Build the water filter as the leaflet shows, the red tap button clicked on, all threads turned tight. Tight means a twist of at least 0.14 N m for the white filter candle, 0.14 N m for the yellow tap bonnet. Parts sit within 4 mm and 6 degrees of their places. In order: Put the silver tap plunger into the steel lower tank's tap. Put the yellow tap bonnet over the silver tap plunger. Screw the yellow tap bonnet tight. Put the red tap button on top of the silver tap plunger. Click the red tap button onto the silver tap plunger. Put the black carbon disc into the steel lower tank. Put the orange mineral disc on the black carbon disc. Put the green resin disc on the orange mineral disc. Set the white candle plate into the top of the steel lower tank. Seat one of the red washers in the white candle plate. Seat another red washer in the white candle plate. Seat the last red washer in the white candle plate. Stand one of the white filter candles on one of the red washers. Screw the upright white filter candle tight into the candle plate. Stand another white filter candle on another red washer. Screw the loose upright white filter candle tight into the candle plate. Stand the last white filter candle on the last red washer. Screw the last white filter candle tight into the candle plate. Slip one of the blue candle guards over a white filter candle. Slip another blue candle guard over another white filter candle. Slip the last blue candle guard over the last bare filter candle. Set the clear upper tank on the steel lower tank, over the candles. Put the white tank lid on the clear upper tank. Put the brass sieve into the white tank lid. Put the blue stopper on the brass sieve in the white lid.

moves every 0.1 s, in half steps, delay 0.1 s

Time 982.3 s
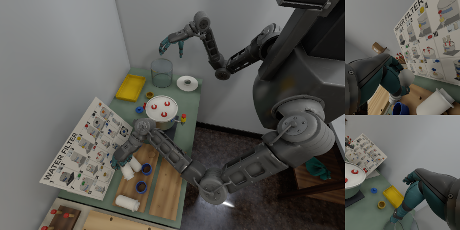C556 R502632442476597496404475484096t515488623i521606624m504606625r487607622e589664451 L450681309484596476577527557038t515480624i524427625m506427625r490458556e545654274

L528446554532522512500
L528448554532522512500
L528450556532520511500
L528452556533520509500
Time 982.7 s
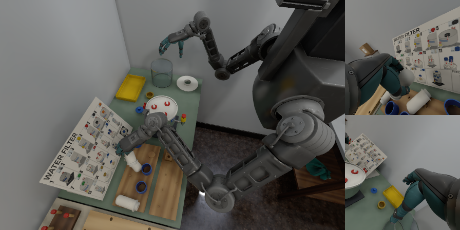C556 R502632442476597496404475484096t515488623i521606624m504606625r487607622e589664451 L455670322474596501583522551038t515480624i524427625m506427625r490458556e550656270

L528454556533522509500
L528456554531522508500
L528456556532522506500e516506493
L527458558535522505500e514506497
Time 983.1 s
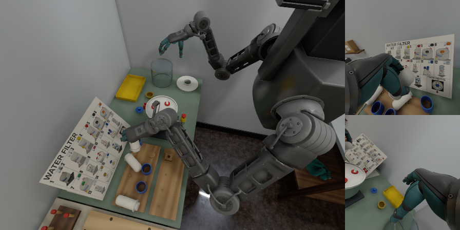C556 R503632442476597496404475484096t515488623i521606624m504606625r487607622e589664451 L461660334470592527589516542038t515480624i524427625m506427625r490458556e554658269

L528458560535520505500e516510502
L530460561535520505500e516512508
L529462563535522505500e513512511
L528464565533522502500e512514513
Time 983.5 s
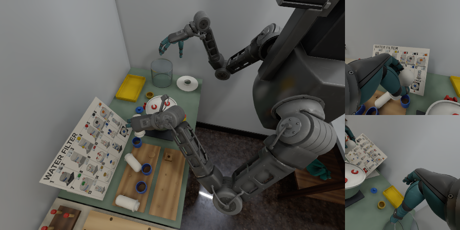C556 R503632442476597496404475484096t515488623i521606624m504606625r487607622e589664451 L467651348473580553594510531038t515480624i524427625m506427625r490458556e557660270

L529464567534522501500
L532466573534522501500
L533472575535520499500
L534480578533520498500
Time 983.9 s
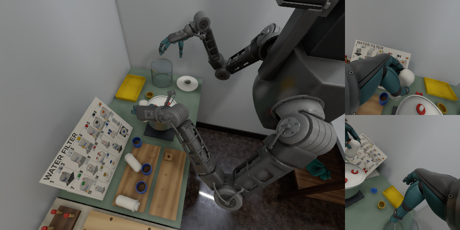C556 R502632442476597496404475484096t515488623i521606624m504606625r487607622e589664451 L474644363483565574598505518038t515480624i524427625m506427625r490458556e559663275

L531494574530518499500
L525510561526516499500
L517524539519512497500
L508528518511508498500
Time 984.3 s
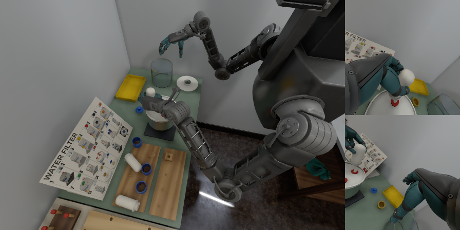C556 R503632442476597496404475484096t515488623i521606624m504606625r487607622e589664451 L480643378494548587600501507038t515480624i524427625m506427625r490458556e563667280

hold
L500506500
hold
hold
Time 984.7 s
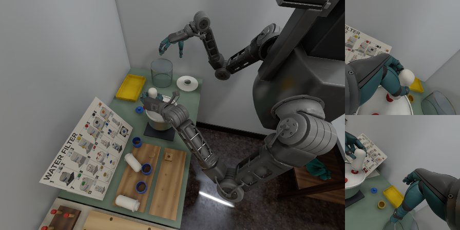C556 R503632442476597496404475484096t515488623i521606624m504606625r487607622e589664451 L481646379496545589600500504038t515480624i524427625m506427625r490458556e564667279

L498502499
L497506501498500499500
L497508501
L499508502
L500510500
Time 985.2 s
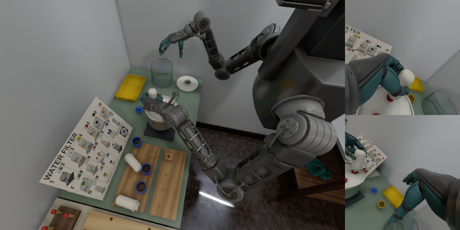C556 R502632442476597496404475484096t515488623i521606624m504606625r487607622e589664451 L480647379496546589600500504038t515480624i524427625m506427625r490458556e564667280

L500512500
L500514500
L500512500
L500508500
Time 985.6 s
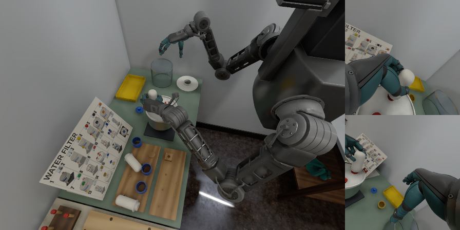C556 R502632442476597496404475484096t515488623i521606624m504606625r487607622e589664451 L480650379496546589600500504038t515480624i524427625m506427625r490458556e566667279

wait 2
Lt501491499i500505499m500504499
Lt499500500i499500500m500501500
Lt500502500i500498500m500498500
Lt500504500i500496500m500496500
Lt500505500i500494500m500494500r500501502
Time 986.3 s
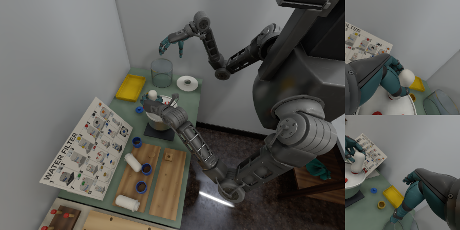C556 R502632442476597496404475484096t515488623i521606624m504606625r487607622e589664451 L480650379496546589600500504043t515483624i524425625m507424625r490458556e566667279

Lr500501505
Lr500502507
hold
Lr500500505
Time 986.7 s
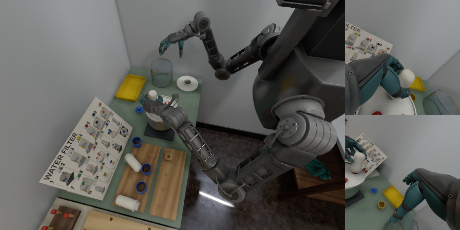C556 R502632442476597496404475484096t515488623i521606624m504606625r487607622e589664451 L480650379496546589600500504052t515487624i524420625m507420625r490460562e566667279

Lr500500503
hold
Lr500500501
hold
L500488500e491494494
L500464500
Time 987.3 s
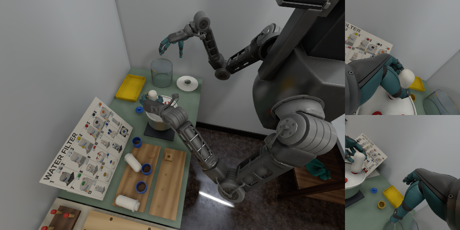C556 R502632442476597496404475484096t515488623i521606624m504606625r487607622e589664451 L480650379496546589600500504052t515487624i524420625m507420625r490460566e565667279

L498454499494504500500
L497462501483508500500
L497474503472512500500t500503500i500497500m500497500
L499480504468516500500
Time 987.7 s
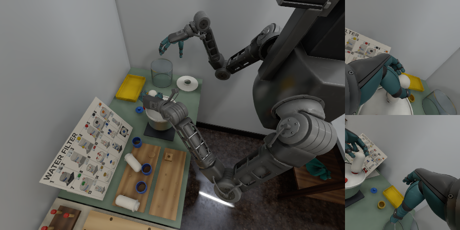C556 R503632442476597496404475484096t515488623i521606624m504606625r487607622e589664451 L480643379498551586600500502052t515487624i524420625m507420625r490460566e559664279

L499482504467518502500
L499486504467518502500
L499486504466516504500
L499486504466516504500
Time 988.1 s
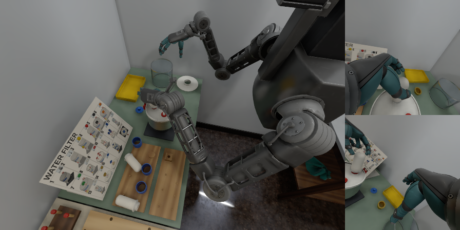C556 R502632442476597496404475484096t515488623i521606624m504606625r487607622e589664451 L480640380508571570599500488058t515490624i524417625m507417625r490460566e544655280

L499486504466516506500
L500486504467516507500
L502486505467516507500
L502488507467518508500
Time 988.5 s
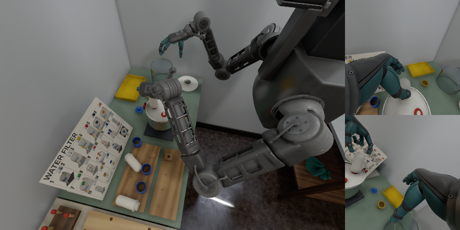C556 R502632442476597496404475484096t515488623i521606624m504606625r487607622e589664451 L480638379511585552598500479058t515490624i524417625m507417625r490460566e536648282

L500488506467518508500
L500488506468516509500
L502488505470516512500
L504488506469516514500
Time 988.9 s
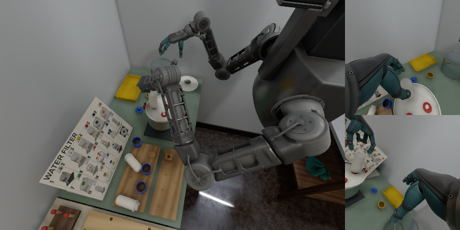C556 R502632442476597496404475484096t515488623i521606624m504606625r487607622e589664451 L480636380510596527594500466058t515490624i524417625m507417625r490460566e527638287

L504490506470516512500
L502494505474514511500
L502498505479510509500
L501500503486508508500
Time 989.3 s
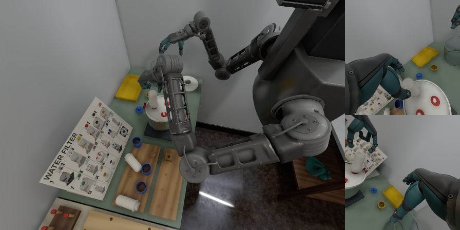C556 R502632442476597496404475484096t515488623i521606624m504606625r487607622e589664451 L481635380504600508590500457058t515490624i524417625m507417625r490460566e523633290

L501502503491506505500
hold
hold
hold
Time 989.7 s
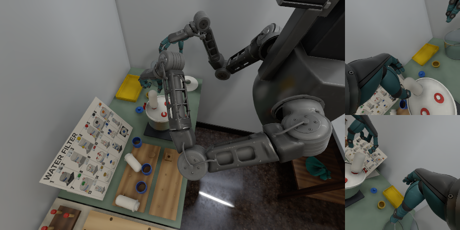C556 R502632442476597496404475484096t515488623i521606624m504606625r487607622e589664451 L481635380500600501588500453058t515490624i524417625m507417625r490460566e522631291

L500508500498498499500
L499520502
L501538503498500499500
L500550500
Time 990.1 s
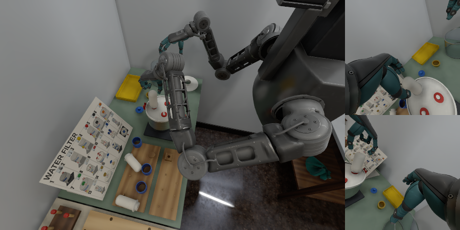C556 R502632442476597496404475484096t515488623i521606624m504606625r487607622e589664451 L481639381500600500589500454058t515490624i524417625m507417625r490460566e523633291

L501542498
L500524500
L500508500
hold
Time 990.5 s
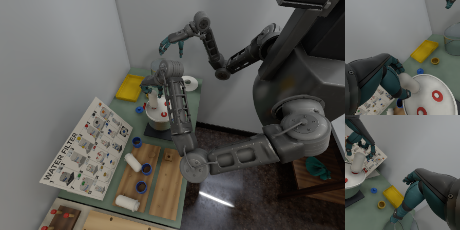C556 R502632442476597496404475484096t515488623i521606624m504606625r487607622e589664451 L481645380500600499588499453058t515490624i524417625m507417625r490460566e525635289

L500500500
Lt500493500i500506500m500506500
Lt500487500i500512500m500512500
Lt500488500i500512500m500512500
Lt500499500i500501500m500501500
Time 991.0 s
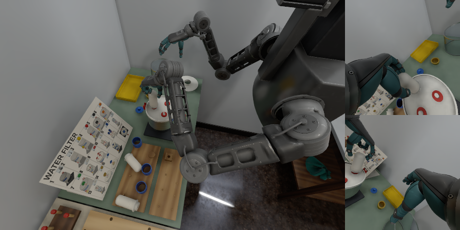C556 R502632442476597496404475484096t515488623i521606624m504606625r487607622e589664451 L481645380500600500588499453041t515481624i524425625m507425625r490460566e525635289

Lt501498499i500500499m500500499r500500499
Lt501491498i499502499m499503498r500500497
Lt501488498i499505499m499505498
Lr500500497
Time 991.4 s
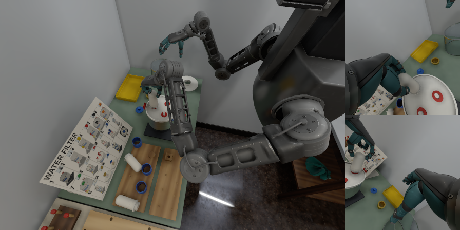C556 R503632442476597496404475484096t515488623i521606624m504606625r487607622e589664451 L481645380500600499588499453039t515479624i523425625m506425625r490460564e525635289

Lt501488498i500508499m500508498r500500497
Lm500508499
Lr500500497
hold
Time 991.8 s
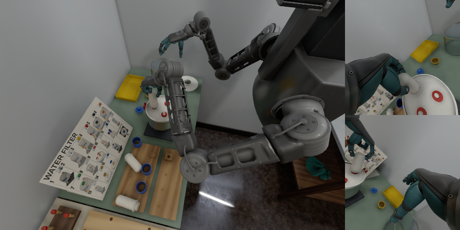C556 R502632442476597496404475484096t515488623i521606624m504606625r487607622e589664451 L481645380500600500588499453038t515479624i524426625m506426625r490460561e525635289

L500500500500506500500t500489498i499506499r500499497
L500500500500518500500m500506498
L500500500500552500500r500499498
L500500500501590498500t500490498r500499498
